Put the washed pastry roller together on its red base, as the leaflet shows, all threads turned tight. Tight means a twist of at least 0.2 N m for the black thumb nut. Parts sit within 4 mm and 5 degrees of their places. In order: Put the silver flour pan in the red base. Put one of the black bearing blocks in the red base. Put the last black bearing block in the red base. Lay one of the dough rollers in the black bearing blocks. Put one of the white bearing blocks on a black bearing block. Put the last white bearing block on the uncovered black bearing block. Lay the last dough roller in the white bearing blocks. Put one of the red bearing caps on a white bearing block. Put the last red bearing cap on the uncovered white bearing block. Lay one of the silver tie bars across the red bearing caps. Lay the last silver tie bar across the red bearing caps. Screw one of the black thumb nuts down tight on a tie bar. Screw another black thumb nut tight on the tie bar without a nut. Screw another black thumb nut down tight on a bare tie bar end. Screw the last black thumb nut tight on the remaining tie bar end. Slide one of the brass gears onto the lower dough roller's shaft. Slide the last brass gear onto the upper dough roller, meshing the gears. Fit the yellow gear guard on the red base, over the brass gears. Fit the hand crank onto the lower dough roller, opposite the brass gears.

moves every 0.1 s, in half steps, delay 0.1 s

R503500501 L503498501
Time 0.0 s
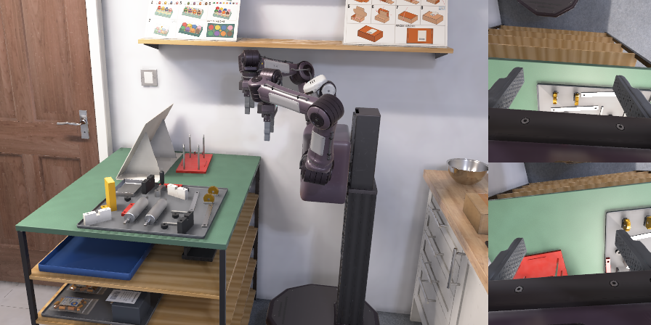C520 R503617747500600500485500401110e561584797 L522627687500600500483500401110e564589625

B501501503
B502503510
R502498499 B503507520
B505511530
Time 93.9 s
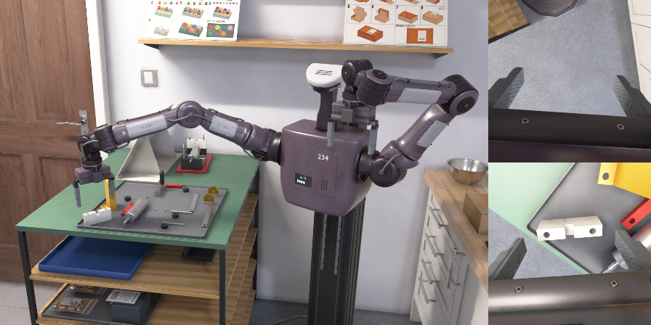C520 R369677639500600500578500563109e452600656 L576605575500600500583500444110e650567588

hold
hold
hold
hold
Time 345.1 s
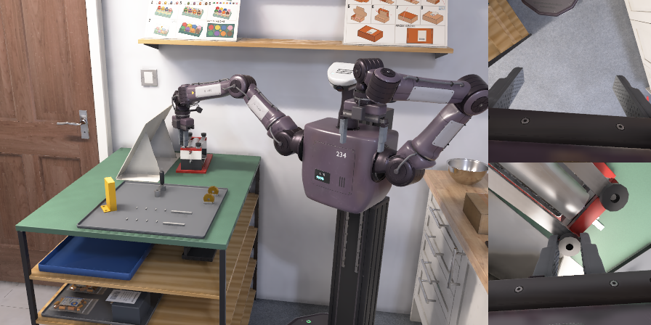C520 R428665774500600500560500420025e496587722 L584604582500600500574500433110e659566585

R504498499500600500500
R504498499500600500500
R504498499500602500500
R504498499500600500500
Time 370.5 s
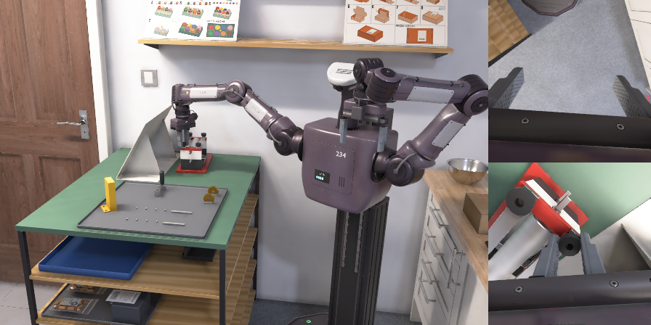C520 R428666775500600500426500432025e493594725 L584604582500600500574500433110e660566585

R506498498500600500500
R504498499500592500500
R503498497500558500500
hold
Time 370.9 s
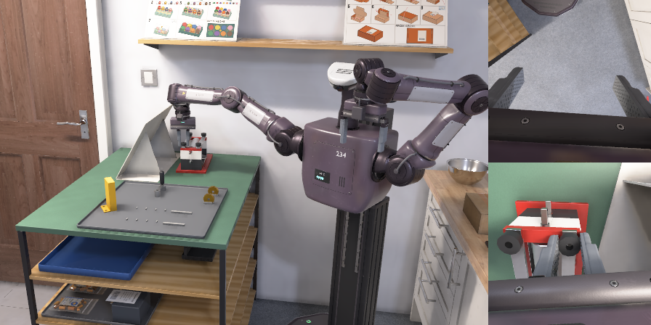C520 R428666775500600500400500497025e488601725 L584604582500600500574500433110e660566585

hold
hold
R504498499500498500517
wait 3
R503498497
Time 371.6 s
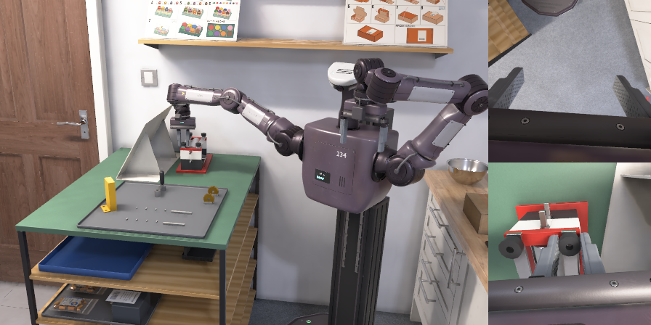C520 R428666775500600500400500501025e488602725 L584604582500600500574500433110e659566585

hold
hold
R504498501
R504498501500476500500
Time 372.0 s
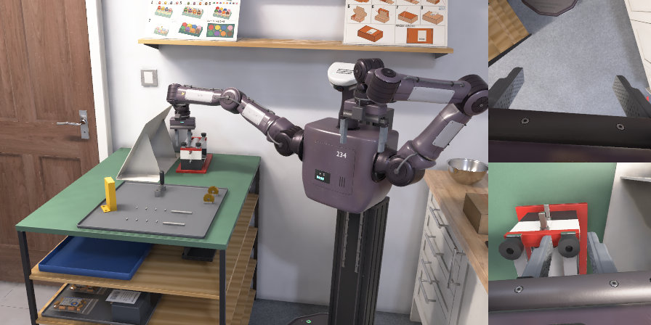C520 R428666774500600500400500500042e488602725 L584604582500600500574500433110e659566585

R504498501500434500500
R504496499501408502500e520470504
R504496499501400502500
R504496501500398500500
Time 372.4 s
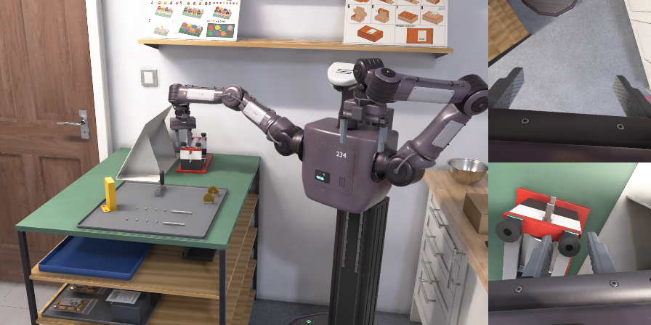C520 R428666774500600500409500459042e490598725 L584604582500600500574500433110e659566585

R503498501500398500500
R502500499500400500500
R504498499500400500500
R504498501501398502500
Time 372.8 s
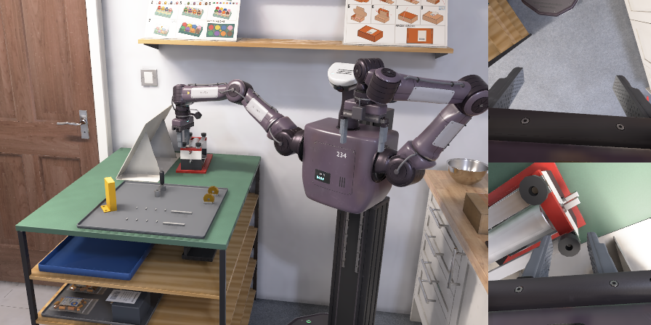C520 R428666774500600500465500406042e494592725 L584604582500600500574500433110e659566585

R503498501501400502500
R502498499500400500500
R502498499500400500500
R503498501500400500500
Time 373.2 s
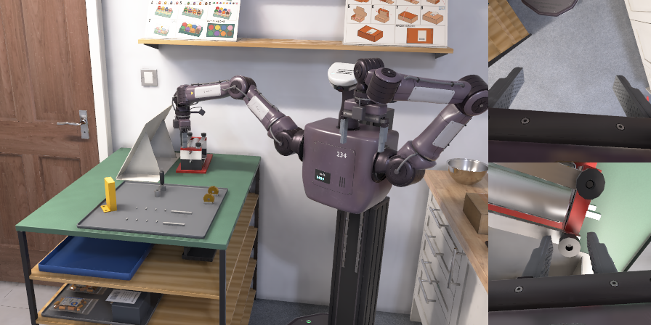C520 R428666774500600500542500409042e496588723 L584604582500600500574500433110e659566585

R504498501500400500500
R502498499501400502500
R503498501501400502500
R503496501500400500500
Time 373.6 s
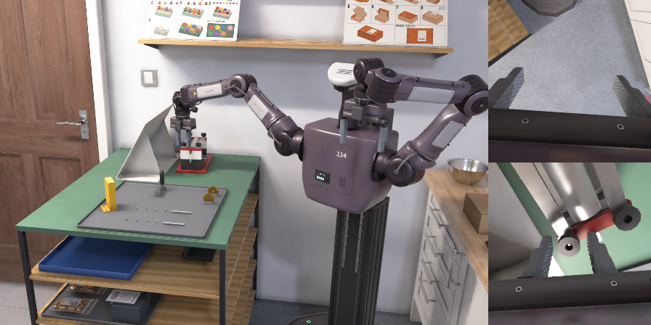C520 R428666774500600500594500465042e496586721 L584604582500600500574500433110e659566585

R502496499500398500500
R502498499500400500500
R504498501498400501500
R504498501499422503500
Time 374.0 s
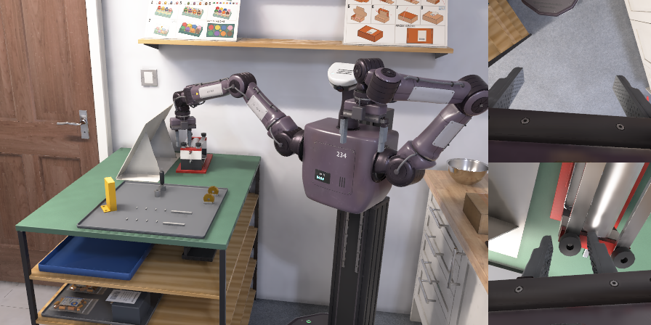C520 R428666774501600500591499542042e496585719 L584604582500600500574500433110e659566585

R503498501501464502500
hold
hold
R502498499500502500460
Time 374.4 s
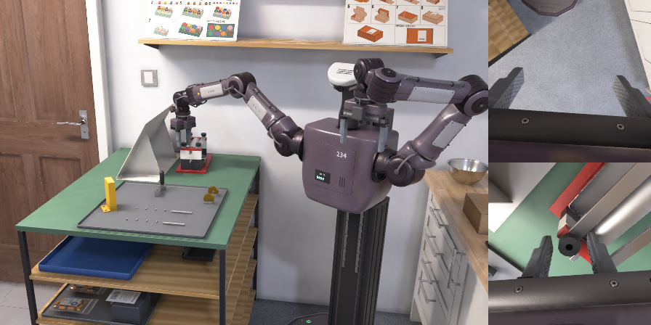C520 R428666774500600500571500571042e495585719 L584604582500600500574500433110e659566585

R504498499500500500460
R504498501500500500460
hold
R502498499498500501473
hold
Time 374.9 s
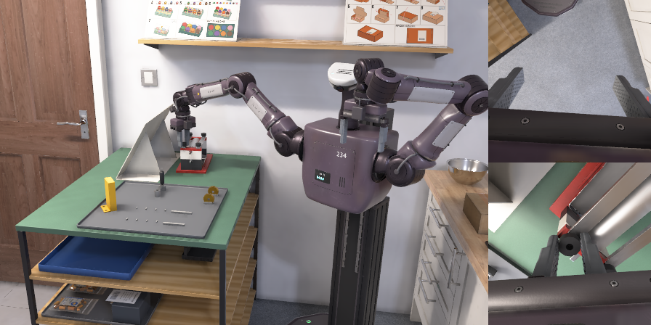C520 R428666774500600500571500571025e495585719 L584604582500600500574500433110e659566585

R502498499500522500500
R502498499500562500500
R503498501500588500500
R503498501500594500500
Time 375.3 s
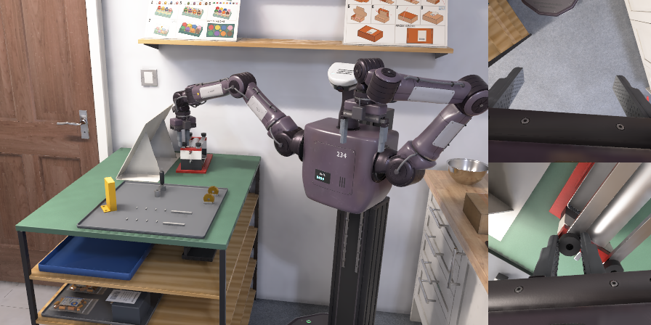C520 R428666774500600500589500545025e496585720 L584604582500600500574500433110e659566585

R503498501500594500500
R503498501500594500500e501502502
R502498499500594500500
R504498501500594500500
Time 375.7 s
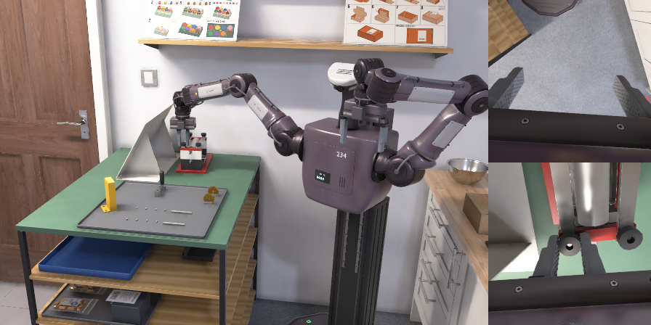C520 R428666774500600500599500483025e496585721 L584604582500600500574500433110e659566585

R504498501500594500500
R504498501500594500500
R504498499500594500500
R504498499500594500500
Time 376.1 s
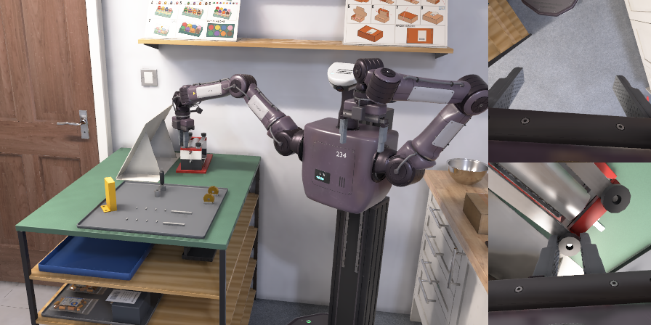C520 R428666774500600500562500422025e496587722 L584604582500600500574500433110e659566585

R504498499500596500500
R504498499500598500500
R504498499500596500500
R502498499500596500500
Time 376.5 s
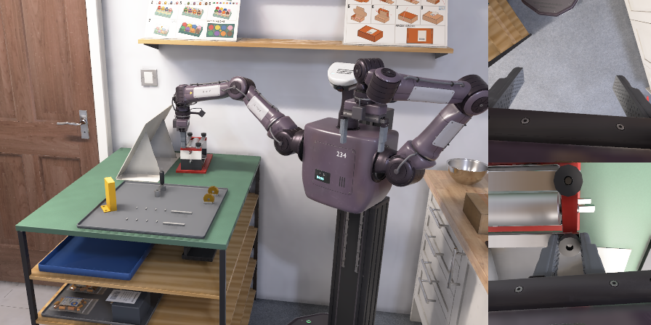C520 R428666774500600500493500400024e495590724 L584604582500600500574500433110e659566585

R504498499500576500500e490516501
R504498499500536500500
hold
R504498499500506500500
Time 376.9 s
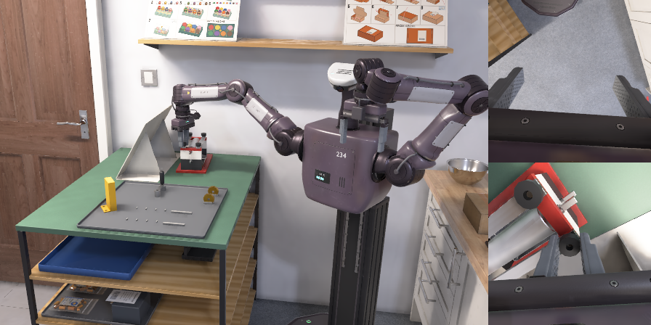C520 R428666774500600500447500415024e494593725 L584604582500600500574500433110e659566585

hold
hold
R504498499500504500510
R504498499500504500509
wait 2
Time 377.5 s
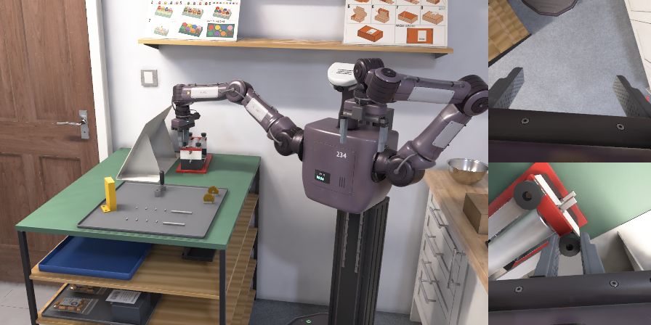C520 R428666774500600500446500416024e493593725 L584604582500600500574500433110e660566585

hold
hold
R503492501
R503480501
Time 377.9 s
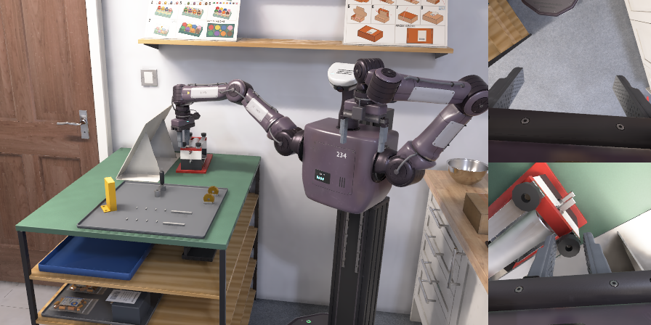C520 R428666774500600500445500417033e493593725 L584604582500600500574500433110e660566585

R506468498500496500500
R510458492500492500500
R518456483500484500500
R528458470500470500500
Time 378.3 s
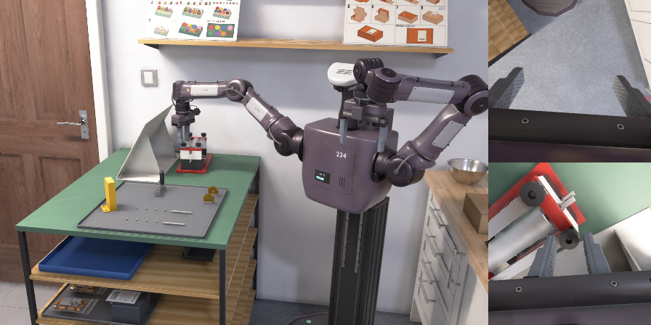C520 R429660774500600500447500415033e494590723 L584604582500600500574500433110e660566585

R537466458500458500524
R543476447500450500500
R546488442500446500500
R544496443500444500500
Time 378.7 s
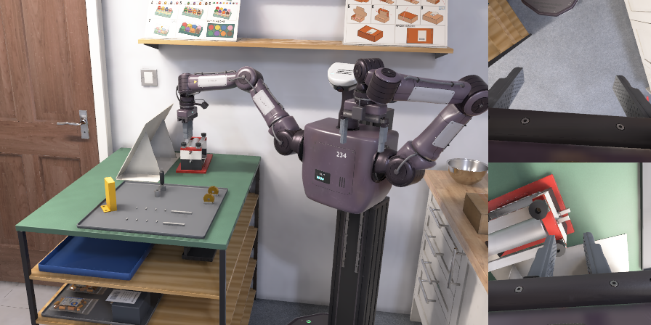C520 R436653765500600501475501403033e505579721 L584604582500600500574500433110e660566585

R543502441500444500500e558474508
R540506438499446498500e554490522
R540512438501446497500e549504534
R540518436501444497500e546518542
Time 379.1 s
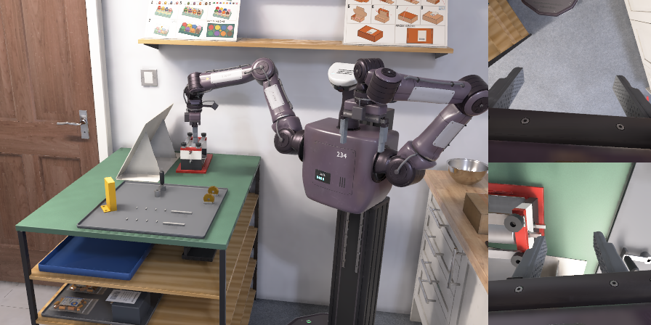C520 R445653751500600501518501402057e519572724 L584604582500600500574500433110e659566585

R539522434499444498500e540526543
R538526432499446498500e534524537
R538532430499446498500e525522530
R535536429499446498500e518524528
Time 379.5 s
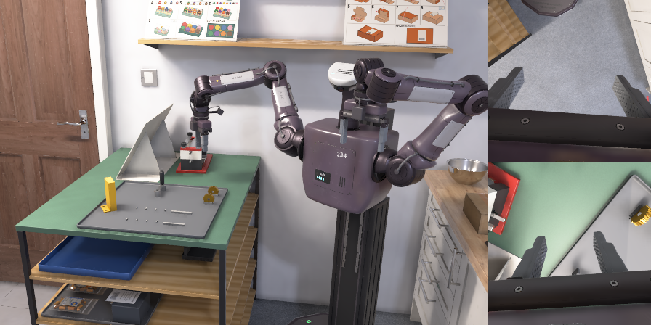C520 R453659737500600502557502418057e529577733 L584604582500600500574500433110e659566585

R534540425501444497500e510522522
R533544423501444497500
R532548426499448498500
R530548427499450498500
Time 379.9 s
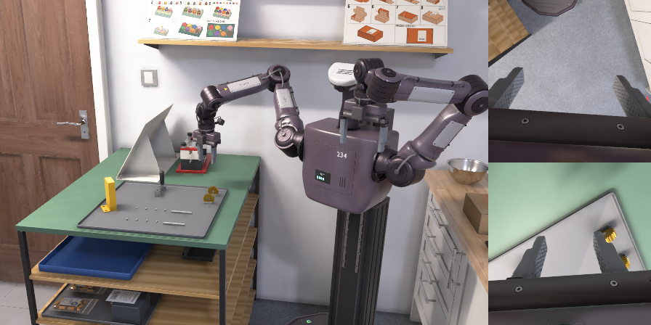C520 R461668720500600503587501450057e531581738 L584604582500600500574500433110e659566585

R527542436499456498500e481520513
R523536448498466501500e477532520
R516526461498478501500e480528515
R511516475500488500500
